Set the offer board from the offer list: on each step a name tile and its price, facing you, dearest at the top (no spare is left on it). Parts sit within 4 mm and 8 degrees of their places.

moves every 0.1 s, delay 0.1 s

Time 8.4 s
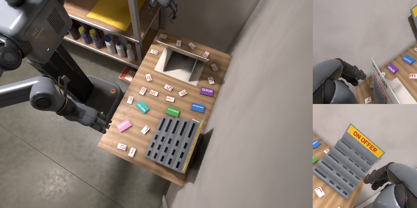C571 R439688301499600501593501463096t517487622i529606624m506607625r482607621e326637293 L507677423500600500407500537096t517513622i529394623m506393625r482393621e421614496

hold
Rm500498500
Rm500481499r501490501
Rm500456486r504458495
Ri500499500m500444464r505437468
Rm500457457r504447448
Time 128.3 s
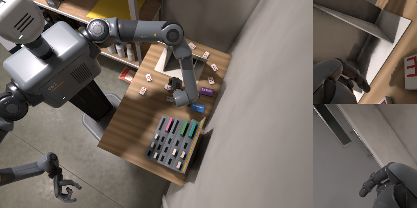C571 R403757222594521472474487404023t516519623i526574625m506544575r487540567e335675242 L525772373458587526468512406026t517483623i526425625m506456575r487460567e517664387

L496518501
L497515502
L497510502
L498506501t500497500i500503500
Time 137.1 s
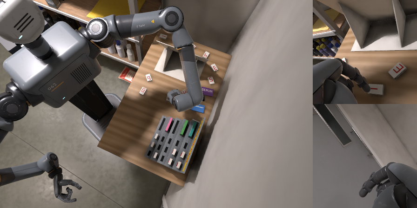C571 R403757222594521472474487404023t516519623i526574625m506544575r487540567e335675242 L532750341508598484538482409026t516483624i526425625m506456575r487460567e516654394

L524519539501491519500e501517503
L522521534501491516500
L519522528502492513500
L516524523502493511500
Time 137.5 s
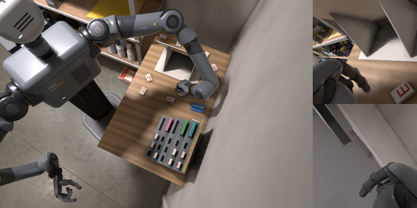C571 R403757222594521472474487404023t516519623i526574625m506544575r487540567e335675242 L541758358482597485554497416026t516483624i526425625m506456575r487460567e516662397

L513523517502494507500
L510522512502495505500
L506519507
L502516503501498501500
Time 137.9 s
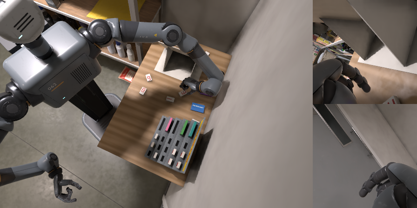C571 R403757222593522472474487404023t516519623i526574625m506544575r487540567e335675242 L547768366470594485561507421026t516483624i526425625m506456575r487460567e516674391

L501509501
hold
hold
hold
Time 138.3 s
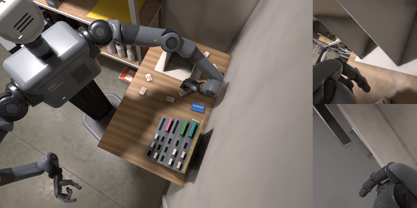C571 R403757222594521472474487404023t516519623i526574625m506544575r487540567e335675242 L548772367469594485562508422026t516483624i526425625m506456575r487460567e516679389

L498508499
L497516498
L497519498
L498515498
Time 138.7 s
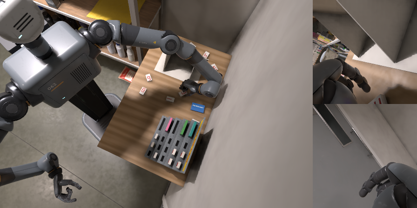C571 R403757222594521472474487404023t516519623i526574625m506544575r487540567e335675242 L547776366469594486562508422026t516483624i526425625m506456575r487460567e515681387

L498510500
L499505500t501497500i500503500
L500503500t500491500i499508500
Lt501497500i500504500
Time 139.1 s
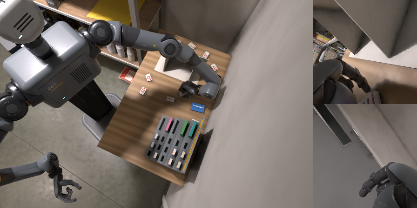C571 R403757222594521472474487404023t516519623i526574625m506544575r487540567e335675242 L546780366470594485562508422024t516482624i526426625m506456575r487460567e514685386

Lt501493499i500505499m500500499r500500499
Lt502487497i499511497m500500497r500500497
L499498501t502480495i498517495
L499494501t502486497i499512497m500500497r500500497
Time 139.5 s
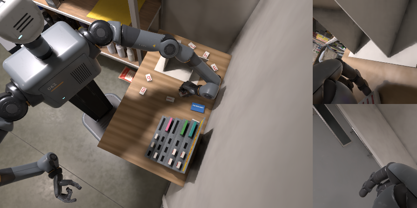C571 R403757222594521472474487404023t516519623i526574625m506544575r487540567e335675242 L546780366470594485562508422013t516475623i525433624m506456573r487460565e514685385

L500487500t502489498i499510497m500500497r500500497
L500484500t502496500i499505499m500500497r500500497
L499488500m500500497r500500497
L499496500500500500500t502495499m500500497r500500497
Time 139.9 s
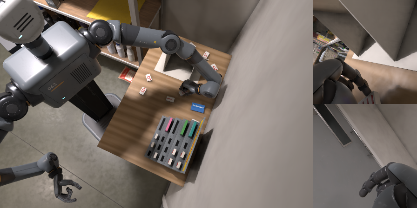C571 R403757222594521472474487404023t516519623i526574625m506544575r487540567e335675242 L546775366470594485562508422014t516475623i525433624m506456569r487460561e515681388

Lt502492499i500507499m500500497
R500500500 L501500500m500500497r500499497
L500498500
L497488498500502498500m500500497
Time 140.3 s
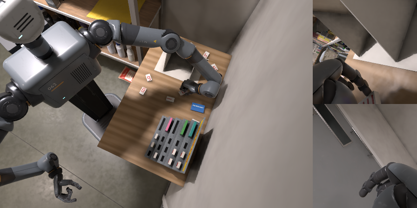C571 R403757222594521472474487404023t516519623i526574625m506544575r487540567e335675242 L546775366470594485562508422013t516474623i525433625m506456566r487459558e515680388

L494478494500504496500t501493498m500499498r500499499
L488472486500506493500t501492498i499509497r500498499
L483471478501508490500i499508498
Re500501500 L480470469500511487500t501491498i499509497e501465504
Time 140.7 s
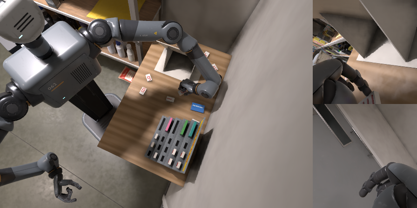C571 R403757222594521472474487404023t516519623i526574625m506544575r487540567e335675242 L543766362477596487557503418014t516474623i525433625m506455563r486457556e517671393

L478470462500512485500t502489498i499511497
L479469459499512483500t502487497i499513496
L482469458499511482500t503485497i499514496
L486468458498510480500t503483496i499516495
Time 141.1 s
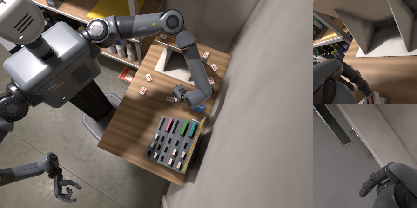C571 R403757222594521472474487404023t516519623i526574625m506544575r487540567e335675242 L535753346498599489541490410013t516474623i525434624m506455563r486457556e516657394

L489468459498508480500t503485497i499514496
L491467459498507479500t503488497i499512496
L493467459498507479500t503493498i500507498
L495468458498506479500e495480467
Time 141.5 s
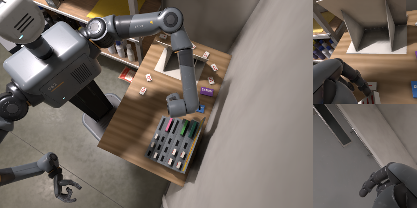C571 R403757222594521472474487404023t516519623i526574625m506544575r487540567e335675242 L531739328527595484525477406013t515474623i525434624m506455563r486457556e516649386

L496469458499505478500e493481463
L497471457499505477500
L498475457499506477500
L499480457499507477500
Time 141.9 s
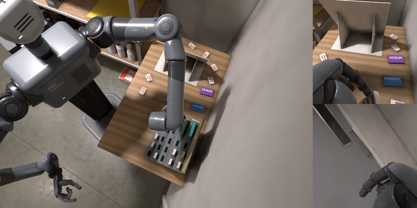C571 R403757222594521472474487404023t516519623i526574625m506544575r487540567e335675242 L530725309555581479508469405014t517474623i525433624m506455563r486457556e513641371

L500486458500507476500t501492499i499508498
L502494460500507477500t501490498i499510497
L503501465501507479500t501488498i499512497
L505508471501507481500t502486497i499514496
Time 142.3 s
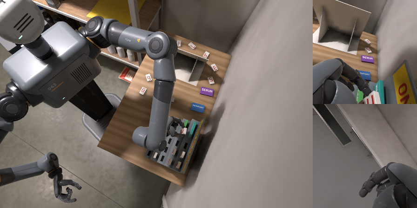C571 R403757222593521472474487404023t516519623i526574625m506544575r487540567e335675242 L531720291576559472488470405013t516474623i525433624m506455563r486457556e506640352

L506512477501507483500t503484496i499515495
L507515483501506487500t504483495i499517494
L507516488501504490500
L507515492501503493500t504486496i499514496
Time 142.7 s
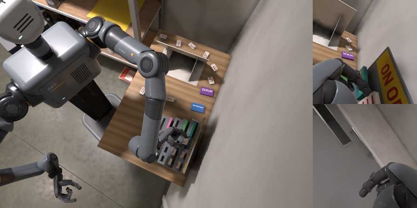C571 R403757222593522472474487404023t516519623i526574625m506544575r487540567e335675242 L534724281585541466474476407013t515473623i525434624m506455563r486457556e499647339

L506513495501502496500t503488497i499512496
Lt503489498i499510497
Lt503493499i500507499
L500501501
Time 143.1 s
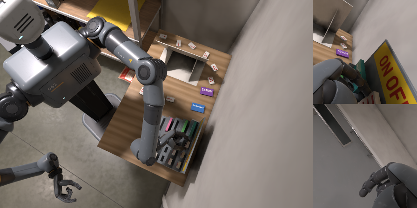C571 R403757222593522472474487404023t516519623i526574625m506544575r487540567e335675242 L536728279586536464471478407013t516474623i525434624m506455563r486457556e497652335

Li499507498
hold
L499502501499500499500
L498504501499500498500
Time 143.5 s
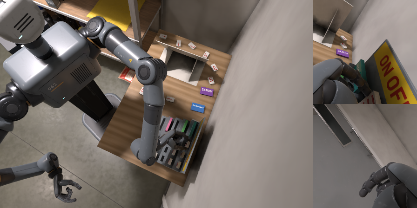C571 R403757222594521472474487404023t516519623i526574625m506544575r487540567e335675242 L536728279586536464470478407014t517474624i525433625m506455563r486457556e497652335

L499506501
L500508501
L500507500
L500505500
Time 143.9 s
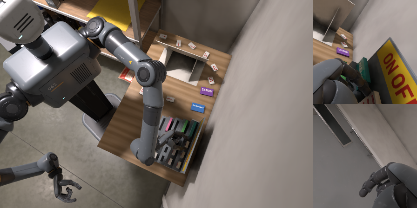C571 R403757222594521472474487404023t516519623i526574625m506544575r487540567e335675242 L536731280587535464470478407014t517474624i525433624m506455563r486457556e497654334

L500504500499500500500
L500504500
L500503500
hold
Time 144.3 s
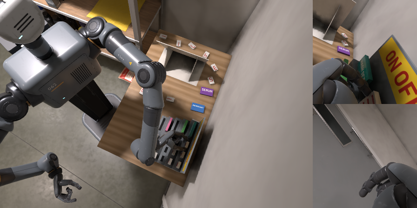C571 R403757222594521472474487404023t516519623i526574625m506544575r487540567e335675242 L536733279587534464470477407014t517474624i525433624m506455563r486457556e496655334

hold
hold
L500502500
L500504500
L500505501t500492498
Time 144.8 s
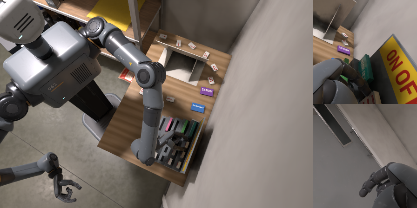C571 R403757222594521472474487404023t516519623i526574625m506544575r487540567e335675242 L536734279587534464470477407014t517474624i525433624m506455563r486457556e496656334

L500503500t500494499i499505499
L500501500t500498500i500502500
L500500501t501501500i500499500
L500499501t501502500i500499500
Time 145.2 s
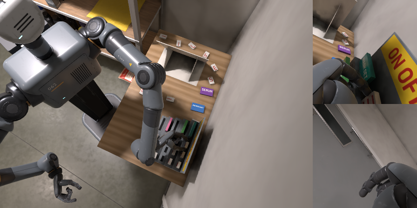C571 R403757222594521472474487404023t516519623i526574625m506544575r487540567e335675242 L536735279587534464470477407015t516475624i525433625m506455563r486457556e496657333

L500497501t501502500i500498500
L495493503t500502500i500498500
L490489507501501501500t500503500i500497500
L488486512502503506500t500503500i500498500m500501502r500501502
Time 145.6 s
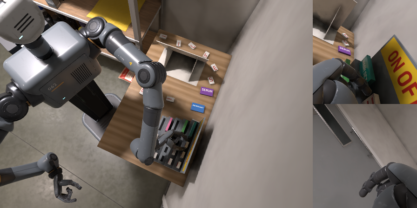C571 R403757222594521472474487404023t516519623i526574625m506544575r487540567e335675242 L534733280586535463470477407018t517477624i526431625m506455563r486457556e496656334

L489484518502505512500i500498500m500500506r500502506
L494484525502507518500t500507500i500493500m500500506r500503506
L499486530502509521500t500512500i501488500m500500506r500502507
L504489536501511524500t500516500i501484500m500500505r500501505
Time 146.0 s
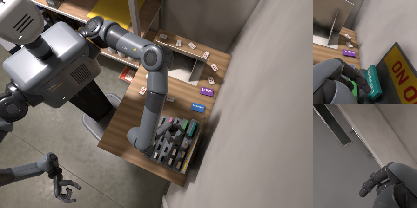C571 R403757222594521472474487404023t516519623i526574625m506544575r487540567e335675242 L530727289574552458467474409026t517482624i526425625m506455569r487460562e502644344

L508492540501514525500t500518500i501482500m500501505
L512496542501517524500t501515500i502483500
L514501543501519521500t500512500i501488500r500500501
L517508542502522516500
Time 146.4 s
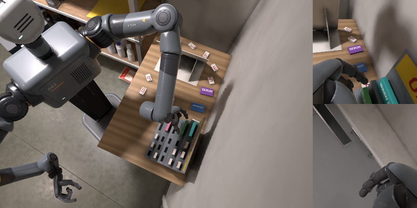C571 R403757222594521472474487404023t516519623i526574625m506544575r487540567e335675242 L533725305541573446458462417056t517503624i528403625m506456574r487460566e511634375

L519514540504524512500e494505564
L520520537506525507500t500501500e492507548
L522524533507526502500e493510536
L522528529509526499500e496515527
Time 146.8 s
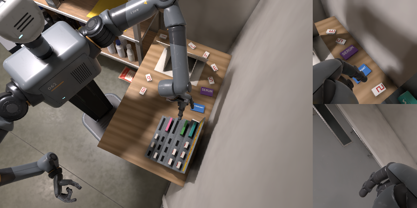C571 R403757222594521472474487404023t516519623i526574625m506544575r487540567e335675242 L540732322510581442437460434063t517508624i528400625m506457575r487460566e510636403

L523530527510526497500
L524531525510525495500
L525532523509525494500e502514505
L526533522508525493500e503515503
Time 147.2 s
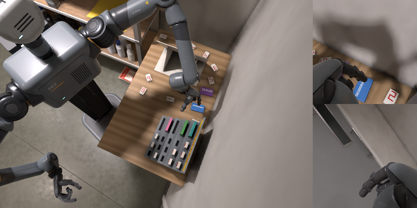C571 R403757222594521472474487404023t516519623i526574625m506544575r487540567e335675242 L550745333494588453414472457063t517508623i528400625m506457575r487460567e509642411

L527531521507524493500
L526528519505523492500
L525525517503522491500e504514499
L521522514501519492500e503515501
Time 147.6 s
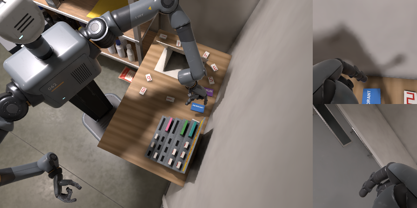C571 R403757222594522472474487404023t516519623i526574625m506544575r487540567e335675242 L561759342490593465402485489063t517508623i528400625m506457575r487460567e510647411

L518519510500517492500e504514497
L514519506498514493500
L510519502498510494500
L506518500498506496500
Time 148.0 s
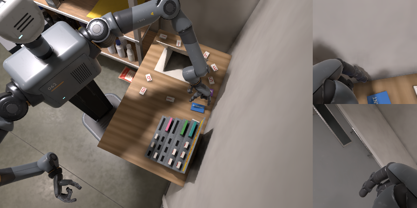C571 R403757222594521472474487404023t516519623i526574625m506544575r487540567e335675242 L568767347491594467401495512063t517508623i528400625m506457575r487460567e512653410

L503515498499503498500
L501508499
L500502499
hold
